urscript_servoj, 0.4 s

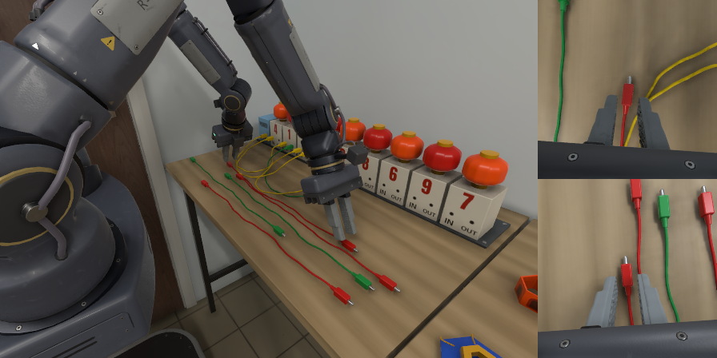R joints -26 58 -29 94 -30 43 124, 497 -231 34, -1 -42 -91, -100 2 0, 21. L joints -15 53 -14 96 -49 47 132, 496 240 40, 3 42 -91, 100 -6 0, 21. Torso joints 495. Base. Camera 143 -515 379, 49 74 -46, 82 -57 -5
servoj([-0.4496, 1.0183, -0.5044, 1.6440, -0.5290, 0.7435, 2.1560]) # right
rq_move(207) # right
servoj([-0.2674, 0.9270, -0.2511, 1.6839, -0.8558, 0.8176, 2.3051]) # left
rq_move(207) # left
set_torso([0.495])
set_base([0.000, 0.000, 0.0000])

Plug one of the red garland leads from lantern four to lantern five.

servoj([-0.4256, 1.0504, -0.5091, 1.6337, -0.5275, 0.7180, 2.1608]) # right
rq_move(255) # right
servoj([-0.2303, 0.9608, -0.2510, 1.6863, -0.9074, 0.7695, 2.3157]) # left
rq_move(255) # left
